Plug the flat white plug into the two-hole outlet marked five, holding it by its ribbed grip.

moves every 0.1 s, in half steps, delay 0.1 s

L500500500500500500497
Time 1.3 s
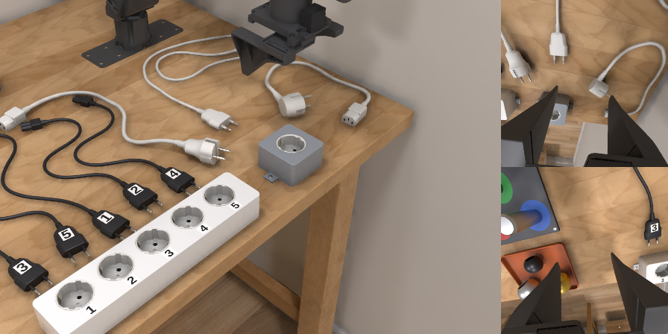C541 R405618339500600502570498572075 L506620444499600499569502573075

L492498497495498494500
L483496493488496486496
L468496494481494476500
L458490494472492464497
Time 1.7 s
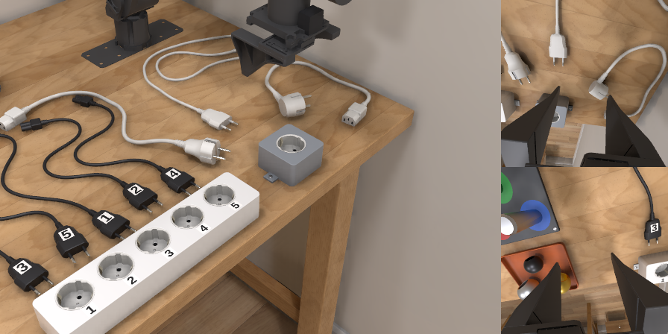C541 R405618339501600502570498572075 L505621445499600499569502573070

L455488487464490454500
L460494483459488450500
L468506479457486451500
L472516477455484452495
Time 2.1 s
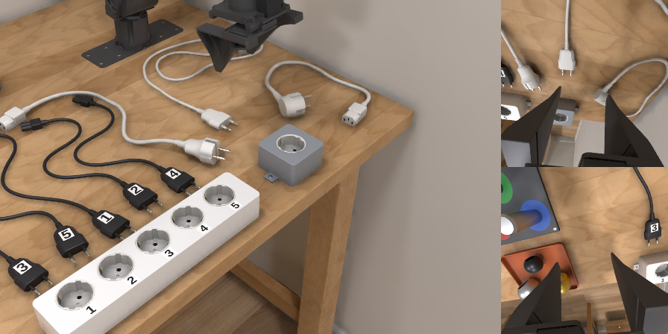C541 R405618339501600502570498572075 L494620447514598486568501573067

L475524474455484452500
L473528473455484452497
L480530470456484455500
L489532472458482459500
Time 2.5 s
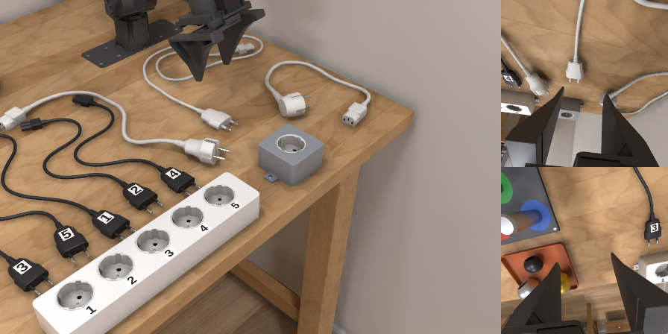C541 R405618339501600502570498572075 L486626447531591472566501575059

L500530473463482466500
L507524473469484472500
L515512473
L516500475479490485497
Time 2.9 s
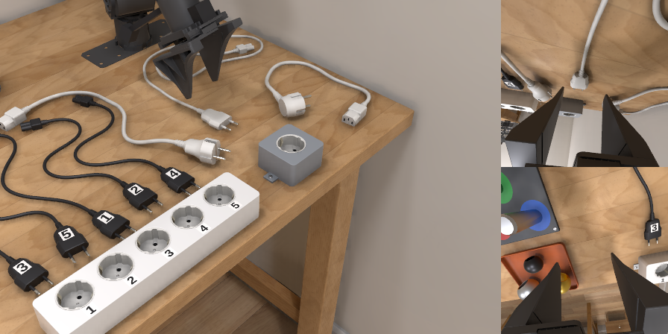C541 R405618339501600502570498572075 L482633446543582463563501577059

L515492479484492488500
hold
hold
hold
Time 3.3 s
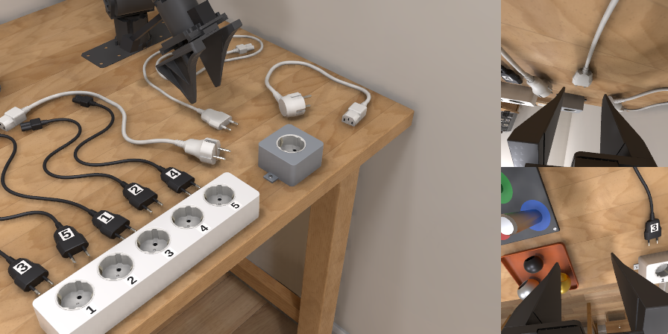C541 R405618339501600502570498572075 L484633444547578460561503579056

hold
L501498498
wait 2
L504510501497496498500
L512530504500492497500
L512544501500494500500
L506554495499496504500
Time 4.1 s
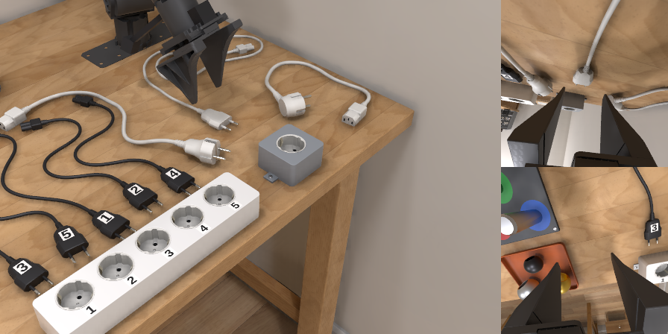C541 R405618339501600502570498572075 L484633444548578460561503579056

L503552490498500506500
L502542487
L501530486
L502522487
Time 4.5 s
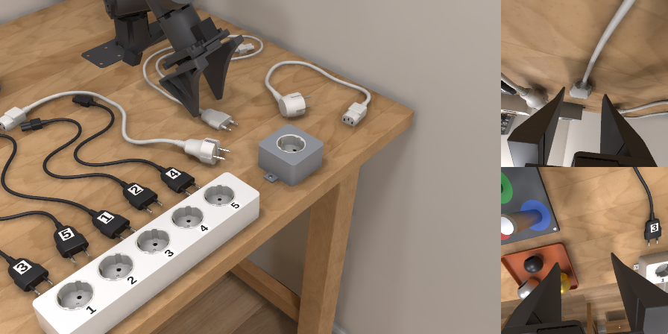C541 R405618339501600502570498572075 L484640444547579462560503580056

hold
L500514493
hold
hold
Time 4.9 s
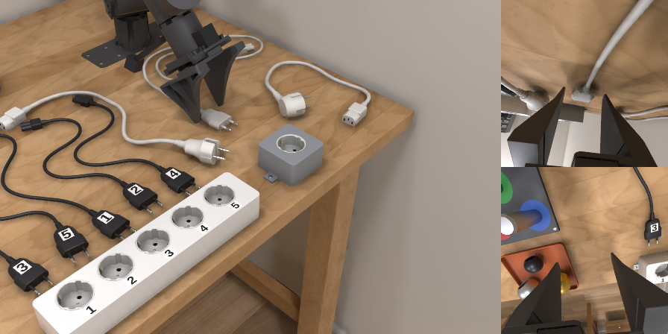C541 R405618339501600502570498572075 L485641442547579460561504579056

L497514500498498503495
L496518502
L496522502498498503495
L495524504
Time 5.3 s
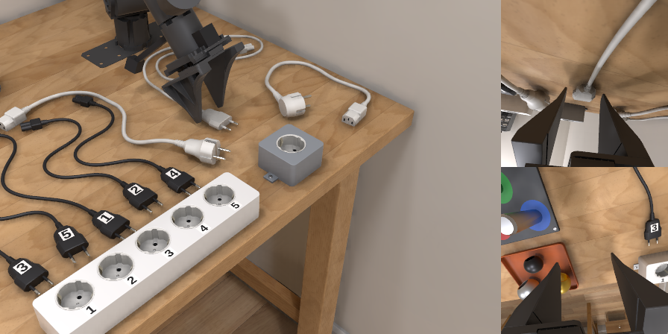C541 R405618339501600502570498572075 L485641442548578459561504579051

L496524502
hold
hold
L498514499498500503460
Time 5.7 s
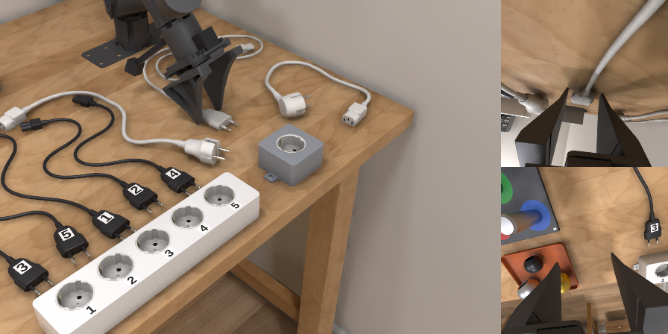C541 R405618339501600502570498572075 L485642442547578460561504579046

L498514499498500503460
L497514500498500503472
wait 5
L500474497505506496500
L504438495513512489500
L506418495525522483500
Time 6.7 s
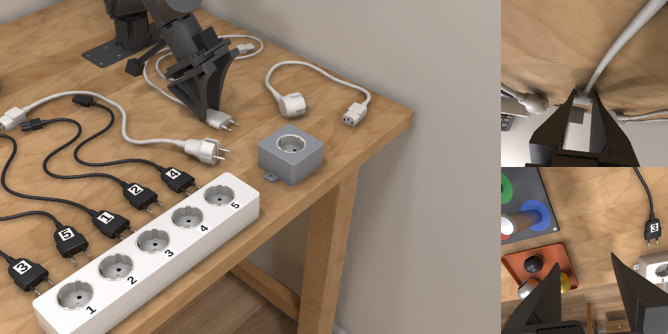C541 R405618339501600502570498572075 L485642442548578459561504579028

L513404492533530479500
L516412495538536476500
L516432505546540474500
L516454512551540475500
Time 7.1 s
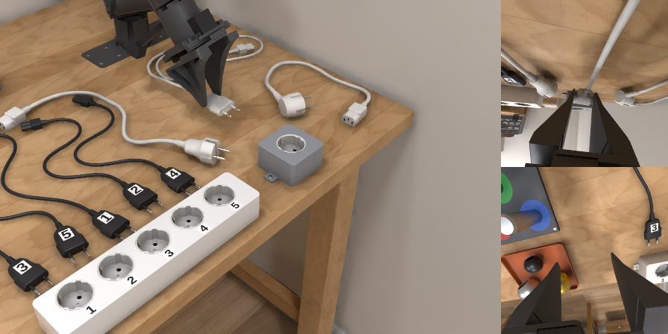C541 R405618339501600502570498572075 L486631438549577460569494573028

L517468510555542476500
L519474504553542475500
L521472495552542473500
L524470488549542474500
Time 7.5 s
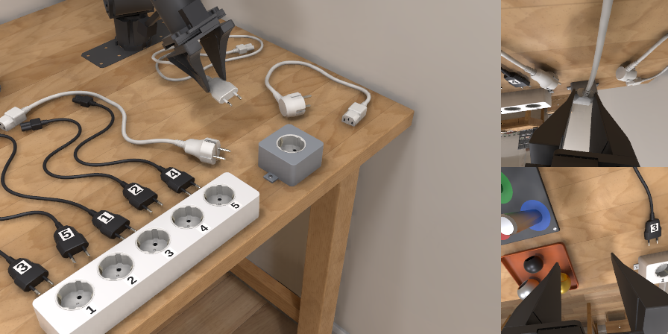C541 R405618339501600502570498572075 L488625437551579466578474557028

L526470482549542474500
L527470480549542474500
L528472479549544474500
L527474477549544474500
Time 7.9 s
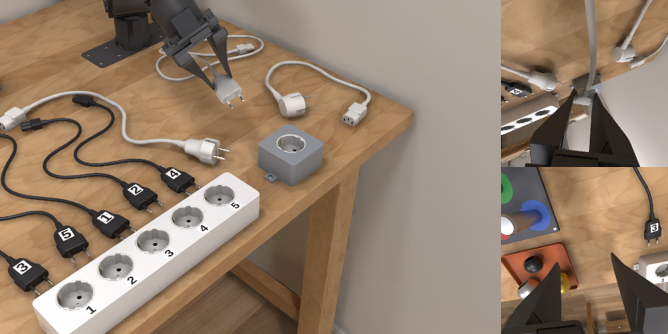C541 R405618339501600502570498572075 L491621433553580471583457535028

L526474475549544474500
L524474471549544474500
L524472468548544475500
L520472465549544477500
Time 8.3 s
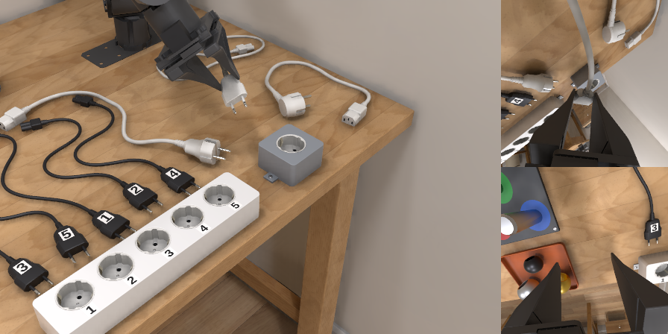C541 R405618339501600502570498572075 L494619429556579475583445511028

L520474465549544477500
L519476464551542475500
L517478463551544475500
L516478462552542476500
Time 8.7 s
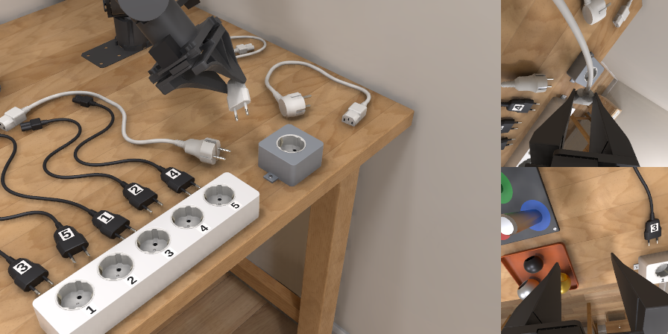C541 R405618339501600502570498572075 L496616423559578479577438485028

L515478459552542476500
L513478455552542476500
L509480454552544476500
L504482454552544476500
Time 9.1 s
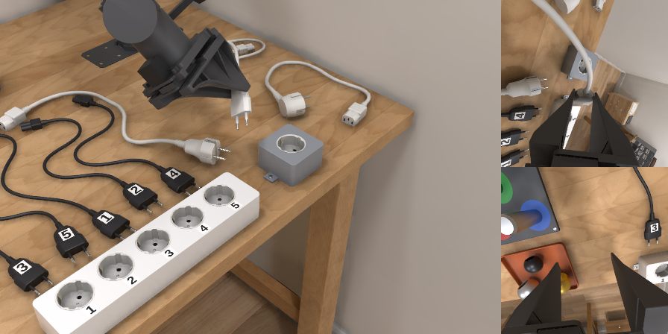C541 R405618339501600502570498572075 L497615416563576483566437460028

L503486452554542477500
L501488448554542477500
L501490448554542477500
L498494449554540477500
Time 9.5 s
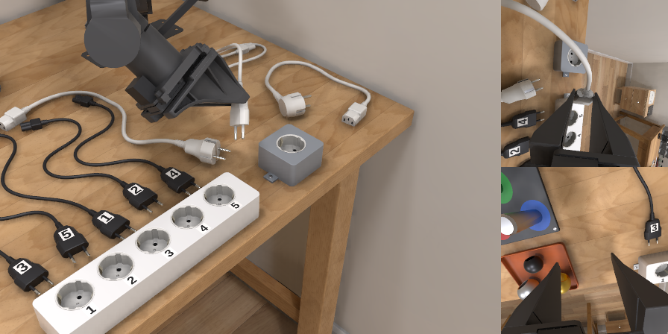C541 R405618339501600502570498572075 L497613409566574485551442437028

L494498451554540477500
L491500448554540477500
L487506451555540479500
L484508451557540477500
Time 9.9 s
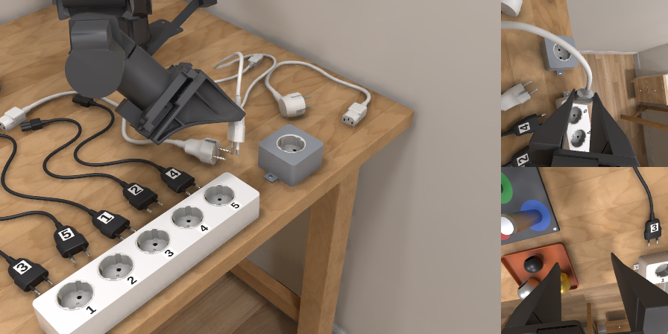C541 R405618339501600502570498572075 L496614401570571488534453419028

L483512453557538477500
L482512457553534479500
L483512463547530480500
L484510471539524484500
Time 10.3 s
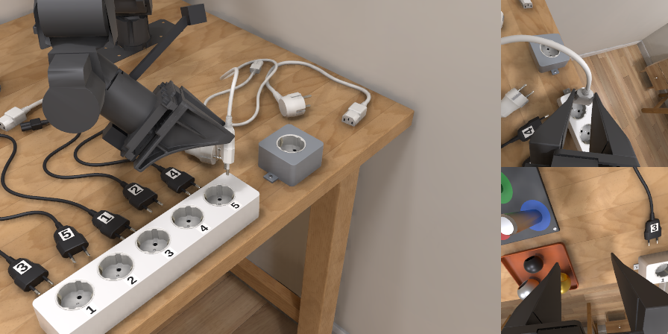C541 R405618339501600502570498572075 L493616395573568491517470406028

L488506479532518486500
L492504484525514489500
L495502486520510490500
hold
